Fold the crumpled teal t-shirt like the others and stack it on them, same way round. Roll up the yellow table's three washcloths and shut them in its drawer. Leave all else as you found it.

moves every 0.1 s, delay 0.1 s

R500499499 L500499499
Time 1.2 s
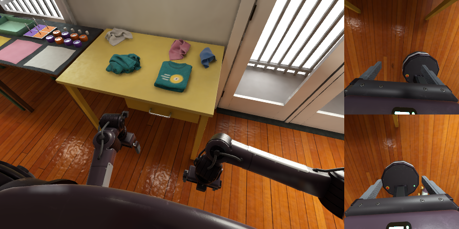C555 R529684285500600500596500473110e597599260 L449681323500600500596500473110e449627232 E516555

hold
Le494500502
R500500499
Le491501504
hold
Le490501506
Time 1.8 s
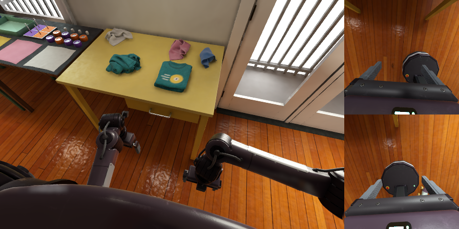C555 R529684285500600500596500473110e597600260 L449681323500600500596500473110e447627233 E516555

Le489501508
Le491501509
Le492500510
R502498499 L500499499e492500510
R514490502502500499500e513485502 L504491501502500500500e492500506
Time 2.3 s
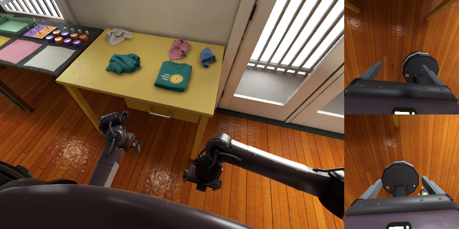C555 R530684285500600500596500473110e597599260 L449681323500600500596500473110e441627237 E516555

R529480505505500499500e526476499 L509481503505500499500e492500502
R536476507506500499500e531475491 L511477503506500498500
R537476505506500499500e530471490 L511476503505500498500
R537475506505500498500e528471488 L511477503505500499500
R536475507505500498500e526475482 L510477504506500499500
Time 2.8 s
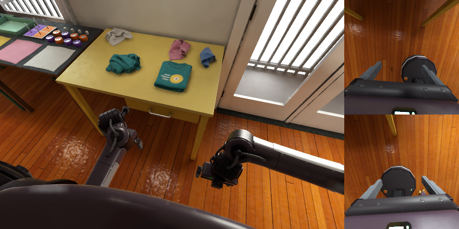C555 R544674288502600508596501473110e610587258 L453671325502600508596500473110e437627237 E516555

R535475507506500498500e525478477 L510477504506500498500
R536475507506500498500e523478475 L510478504505500498500
R537475506505500498500 L506486502503500499500
R535476506505500498500 L502495500
R522485504
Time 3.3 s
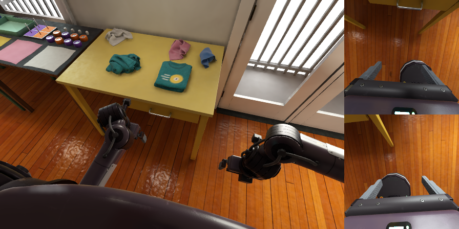C555 R566659292505598519596500473110e625573241 L458661327505598517596500473110e433626238 E516555

R507495501501500500500
hold
hold
hold
R499499499
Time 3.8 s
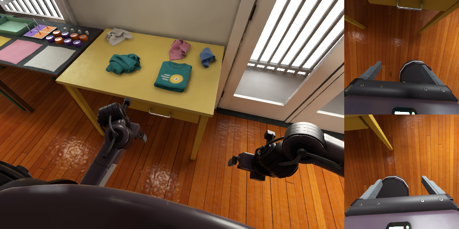C555 R570656293506598521596500473110e626572239 L459661327505598517596500473110e433626238 E516555

hold
L499499498
hold
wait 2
B501501500
B503505500
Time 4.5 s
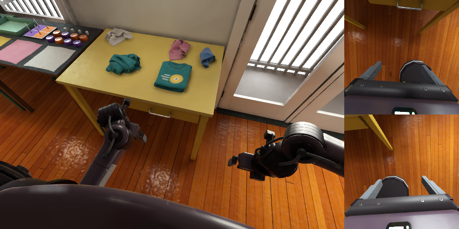C555 R570656293506598521596500473110e626572240 L458661327505598517596500473110e433626238 E516555

B506511500
B509517500
B513523501
B517529501
B520534501
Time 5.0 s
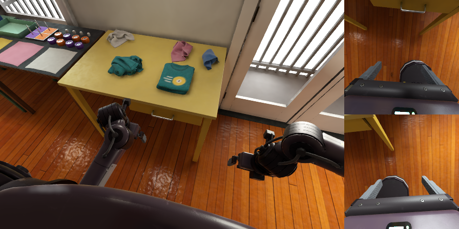C555 R569656294506598521596500473110e624572242 L458660327504598517596500473110e431626240 E516555

B522539501
B524543501
B527547500
B529551501
B531554501
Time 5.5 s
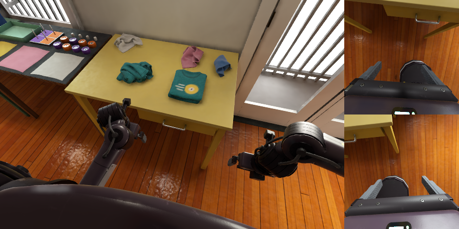C555 R570656294506598521596500473110e626572240 L458660327505598517596500473110e433626238 E516555

B532557501
B533559501
B534560501
B535561501
B535562501
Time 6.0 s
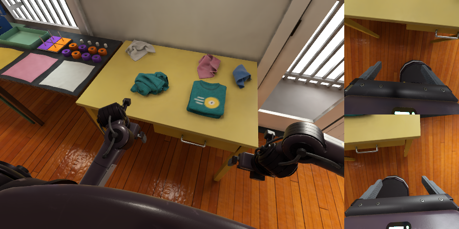C555 R570656293506598521596500473110e623572243 L458661327505598517596500473110e430626241 E516555

B535561502
B535560502
B534559501
B532558501
B530554501
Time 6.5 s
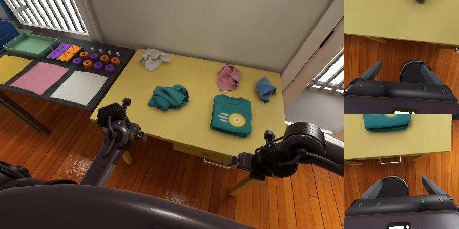C555 R570656293506598521596500473110e626572239 L458661327505598517596500473110e433626237 E516555

B529551501
B528548501
B525544501
L501499499 B522539500
B519534500
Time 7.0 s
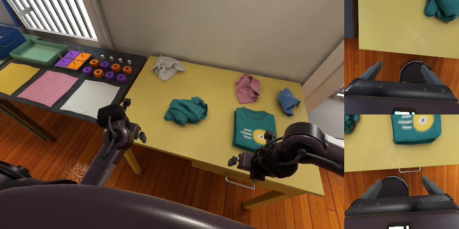C555 R570656293506598521596500473110e626572239 L459661327505598517596500473110e433626237 E516555

B517529501
B514524501
B510518500
B506512500
B503506500
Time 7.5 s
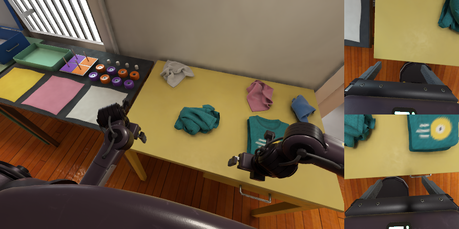C555 R570656293506598521596500473110e627572239 L459661326505598517596500473110e433626237 E516555

hold
hold
hold
hold
hold
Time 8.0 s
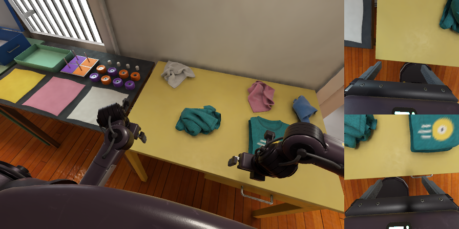C555 R570656293506598521596500473110e626572240 L458660327505598517596500473110e432626238 E516555

hold
hold
hold
E497500
E480502
E456504
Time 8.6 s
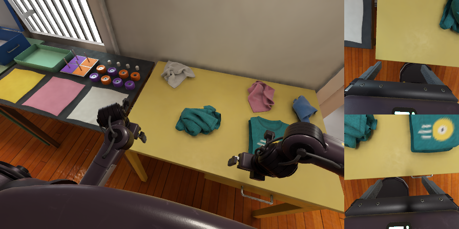C555 R570656294506598521596500473110e626572240 L458660327505598517596500473110e433626237 E516555

E439505
E443505
E463503
hold
hold
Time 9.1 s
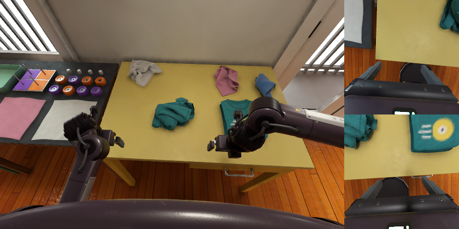C556 R551656309500598522600500498110e619571271 L435660313500598517600500498110e432626220 E501556

hold
hold
hold
hold
R487496513498497500500
R474492526497493499500e474498534
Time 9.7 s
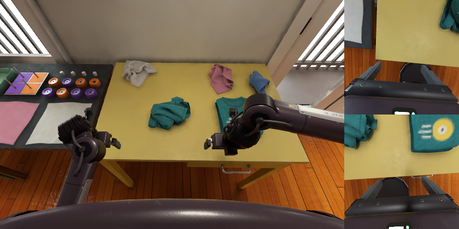C556 R549656310500598521600500501110e618571273 L433660312500598518600500500110e433626219 E500556

R469491531496492499500e469486540
R469491531496493499500e466477539
R470490530496493499500e464477535
R471490529496492499500e464477530
R472490529496492499500e461483526
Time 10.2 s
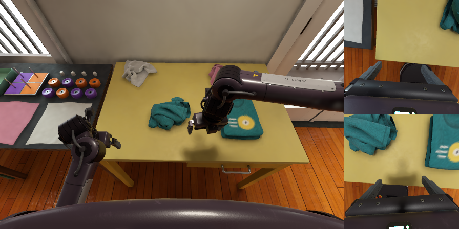C556 R533651327499599513599499516110e602564292 L433660311500598517600500500110e433626218 E500556

R472490530497492499500e462490521
R471491530496492500500e459490519
R471491530496493500500e455484518
R471491530497493499500e451479515
R471490530497492499500e448482511
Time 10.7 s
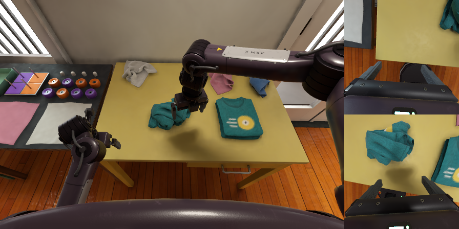C556 R516647345499600505595500530110e579555304 L433660311500598517600500500110e433626218 E500556

R472490530496492499500e444487507
R474491528497493499500e444495503
R484493517499496500500
hold
hold
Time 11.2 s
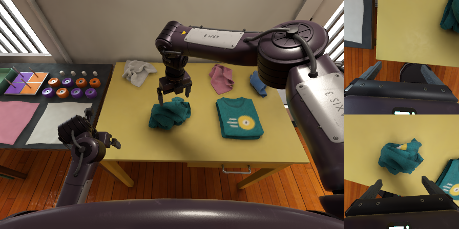C557 R504643358500600500591500541110e554549307 L434660311500598517600500500110e434626218 E500556

hold
hold
R500500499
R502502500500496500494
R507506502500489500500
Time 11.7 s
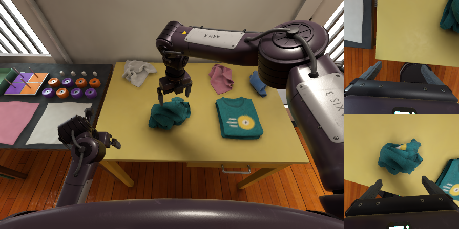C556 R505643358500600500590500543110e554549307 L433660311500598517600500500110e433626218 E500556

R511509504500485500487
R512510504500484500500
R511510504500484500485
R511510504500484500500
R511510504500484500494
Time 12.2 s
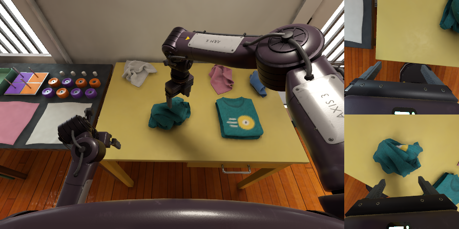C556 R509648361500600500575500566091e553551307 L433660311500598518600500500110e433626218 E500556

R511509504501484500500
R511509504501484500494
R511509504500484500500
R511510504500484500493
R511510504500484500500
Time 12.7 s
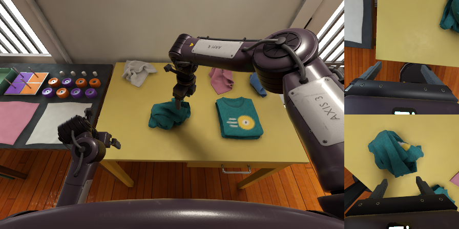C556 R515655364500600500548500587072e553553307 L433660311500598518600500500110e433626218 E500556

R511510504500484500494
R510509504501484500500e499512499
R511509504501484500494e499514500
R512510504500484500500e496515499
R509507502500487500500e496512499
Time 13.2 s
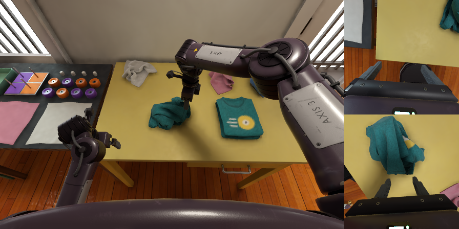C556 R521660367500600500522500598060e554557307 L433660311500598518600500500110e433626218 E500556

R504503500
hold
hold
hold
R501499498
R501500498500499500500
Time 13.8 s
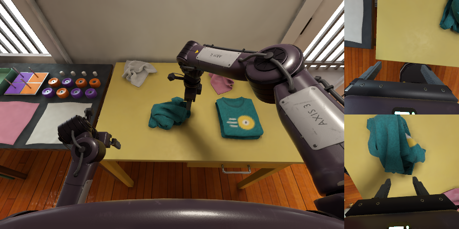C556 R522662368500600500514500599060e553560307 L433660311500598518600500500110e433626218 E500556

R499503498500493500500
R497506497500487500497
R496507496500485500500e492510497
R496507497500485501500e493511497
R497507497500485500500e492509497
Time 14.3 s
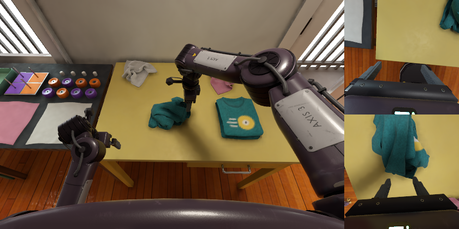C556 R520665367500600500495500600060e551562306 L433660311500598518600500500110e433626218 E500556

R497507497501485500500e493509498
R497508497500485500500
R497508497500486500500
R498510497500491500500
R500513498
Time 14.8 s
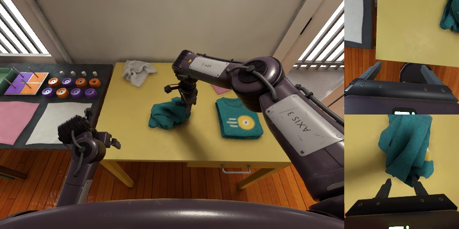C556 R518670367500600500467500594057e546567305 L433660311500598518600500500110e433626218 E500556

R501515498501500501497e489519494
R502515498e487521493
R502515498e484520492
R501513497e485517493
R501507497e491510496
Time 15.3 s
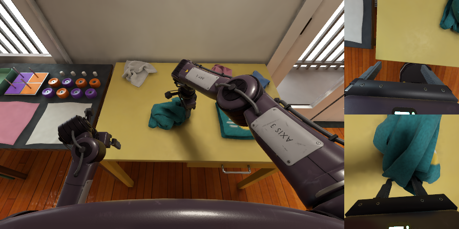C556 R518678367499600500467500594054e541574302 L433660311500598517600500500110e433625218 E500556

Re496503499
R501499497500500500500e498501499
Re498501499
hold
hold
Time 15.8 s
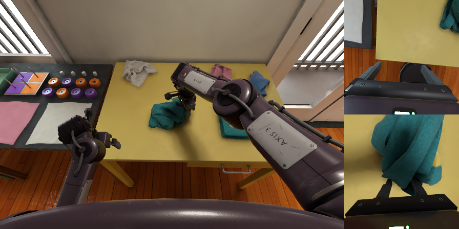C556 R518680367500600500467500594054e540576301 L433660311500598518600500500110e433626218 E500556

hold
hold
R502499497500500500490
R502499497500500500490
R502498497500500500490
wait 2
R501499497
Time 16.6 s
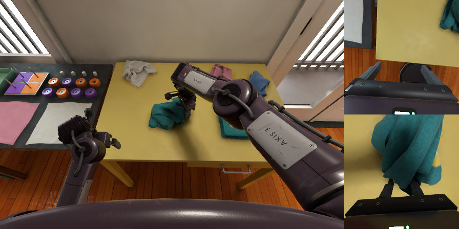C556 R518680367500600500467500594044e540576301 L433660311500598518600500500110e433626218 E500556

R501499497500500500490
R501499497500500500490
R502498497500500500490
hold
hold
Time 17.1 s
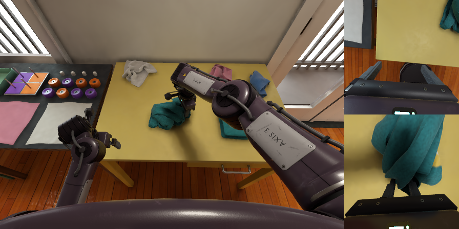C556 R518680367500600500467500594034e539577300 L433660311500598518600500500110e433626218 E500556

hold
R501499498500500500490
R501499498500500500490
R501498497501500500490
hold
hold
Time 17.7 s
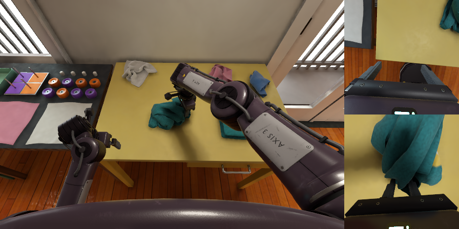C556 R518680367500600500467500594029e539577300 L433660311500598518600500500110e433626218 E500556

R501499497500500500503
R501499497500500500490
R501499497500500501490
R502498497500500501490
R502498497500500500497
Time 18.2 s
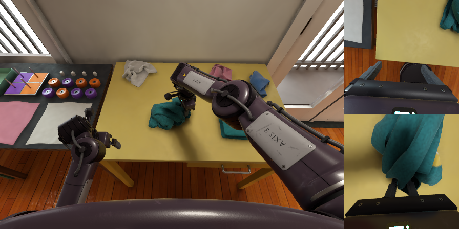C556 R518680367500600500467500594020e539577301 L433660311500598518600500500110e433626218 E500556

R502499497500500500504
R501499497
hold
hold
R501498497500500500491
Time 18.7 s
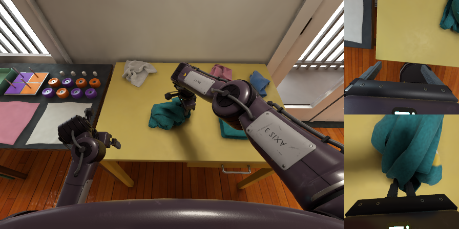C556 R518680367500600500467500594018e539577300 L433660311500598518600500500110e433626218 E500556

hold
hold
R502499497
hold
hold
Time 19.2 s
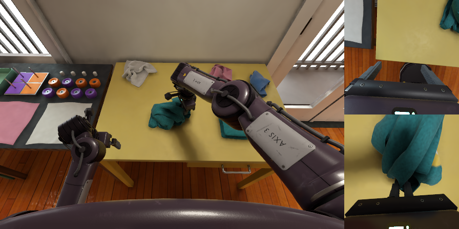C556 R518680367500600500467500594009e539577300 L433660311500598518600500500110e433626218 E500556

R501498497500500500495
hold
hold
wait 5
R502497497500501500500
R500487494500503500500e515484509
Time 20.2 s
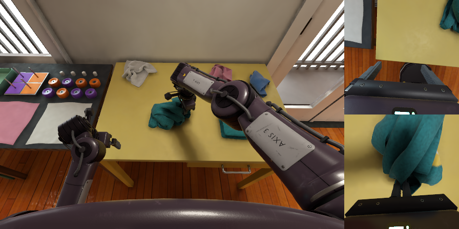C556 R518680367500600500467500594004e539577300 L433660311500598518600500500110e433626218 E500556

R497474491500505500500e527472513
R496467490500505500500
R495468489500505500500
R494468489500506500500
R494469490499506500500
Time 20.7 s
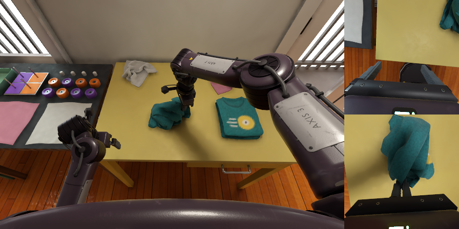C556 R515663363500600501477499597004e553562306 L433660311500598518600500500110e433626218 E500556

R495470490499506500500
R495471491500505500500
R498482495500503500500
R500494497
hold
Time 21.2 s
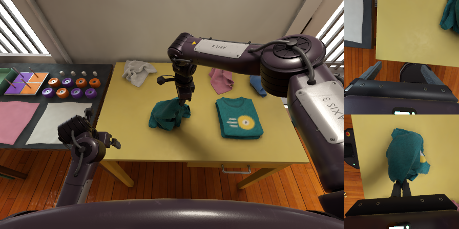C556 R513652360500600500484500599004e557555307 L433660311500598518600500500110e433626218 E500556

hold
hold
hold
R502499497
hold
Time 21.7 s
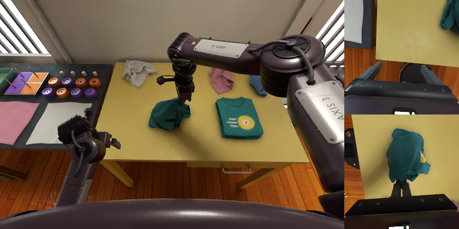C556 R513652360500600500484500599004e558555307 L433660311500598518600500500110e433626218 E500556

hold
R501499498
hold
hold
hold
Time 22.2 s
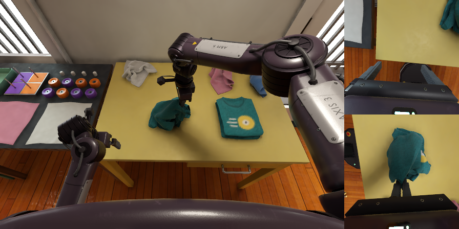C556 R513652359500600500484500599004e558555307 L433660311500598517600500500110e433626218 E500556

hold
hold
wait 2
R495482497500503505500
R490466495500506510500
R490460495499507512500
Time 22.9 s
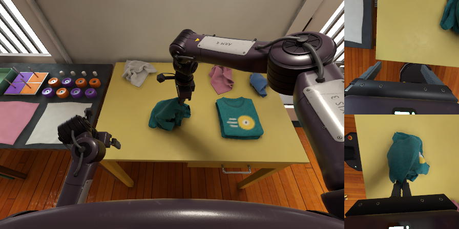C557 R510645359493600501489499599004e564552307 L433660311500598517600500500110e433626218 E500556

R489461495499507512500
R488460495499507512500
R488460495499506512500e521487495
R488461495500506512500 Le500500503
R488461495500507511500
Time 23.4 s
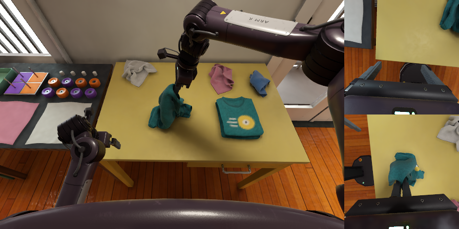C556 R504625357473596501500499600004e574546305 L433659311500598517600500500110e433625218 E500556

R488460496500507511500
R489460496499506512500
R490458497500505513500
R491456498502504513500
R492455498503504513500
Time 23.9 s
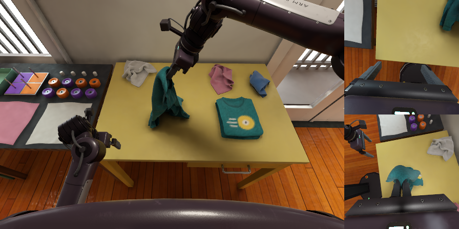C556 R497601355451587507513499599004e587543301 L433660311500598517600500500110e433626218 E500556

R492454498502504513500
R492454498502503513500
R492454498503503513500
R492454498503504514500
R493454498502504514500e511498493
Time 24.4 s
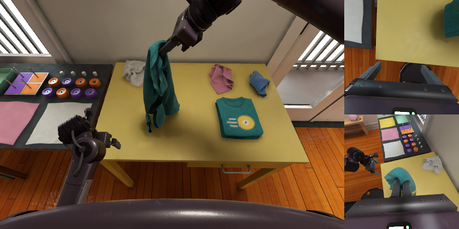C556 R493576355432571515520499598004e595543297 L433660311500598517600500500110e433626218 E500556

R493454498502503513500
R492453498503503513500
R492454498503504514500
R493457498503504513500
R496473499
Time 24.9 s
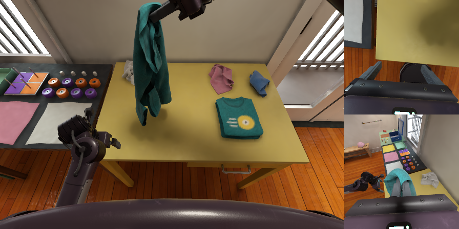C556 R489551355418552523527500596004e600543294 L433660311500598518600500500110e433626218 E500556

R499491499
R500499499500500501500
hold
hold
hold
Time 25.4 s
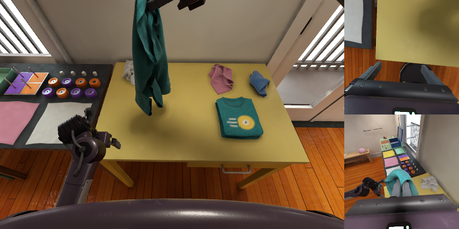C556 R488549355417550524527500596004e600543294 L433660311500598517600500500110e433626218 E500556

hold
R499499498
hold
R499500498
hold
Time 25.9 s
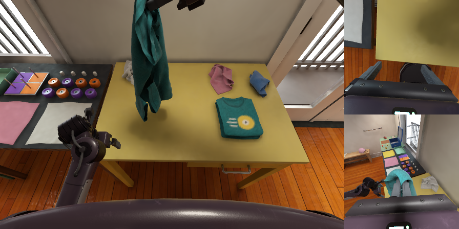C556 R488549355417550524527500596004e600543294 L433660311500598517600500500110e433626218 E500556

hold
hold
hold
E500497
E500483
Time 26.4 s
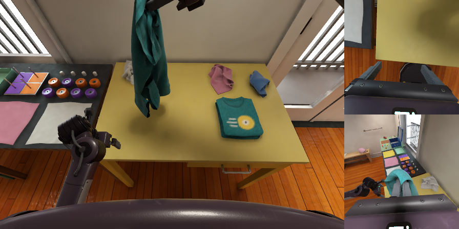C556 R488549355417550524527500596004e600543294 L433660311500598518600500500110e433626218 E500556

E500464
E500454
E500463
hold
hold
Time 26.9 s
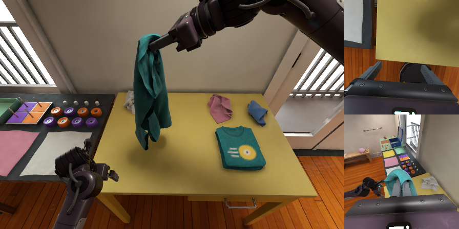C546 R488553353417550524527500596004e600547292 L433664309500598518600500500110e433630216 E500546

hold
hold
hold
hold
hold
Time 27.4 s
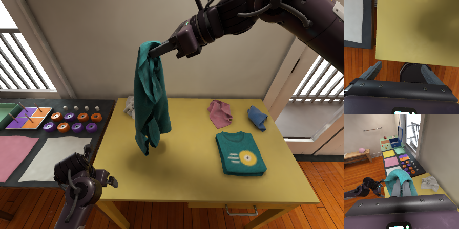C546 R488553353417550524527500596004e600548292 L433664309500598517600500500110e433630216 E500545

hold
hold
hold
R503499502500505499500
R506499504499511498500
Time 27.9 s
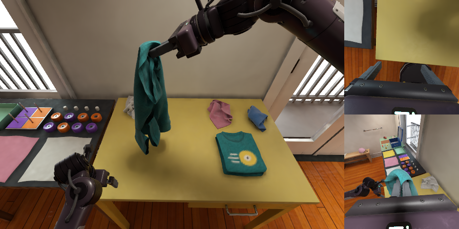C546 R488553353417550524528500596004e600548292 L433664309500598517600500500110e433630216 E500545

R507499505498513498500
R507499505498513498500
R507500505499513498500
R507499505499513497500
R508500505498513497500
